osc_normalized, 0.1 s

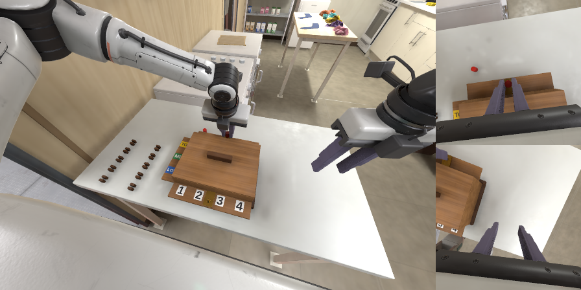R 393 -194 188, 10 2 -100, 21 -98 0, 51. L 523 83 96, 34 -1 -94, 0 -100 0, 17. Base. Head 15 51. Camera 143 19 501, 61 16 -78, 26 -97 0

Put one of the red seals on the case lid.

[0.000, 0.000, 0.000, 0.000, 0.000, 0.000, 0.20, 0.000, 0.000, -0.025, 0.000, 0.000, 0.000, 0.79, 0.000, 0.000, 0.000, 0.000, 0.000]
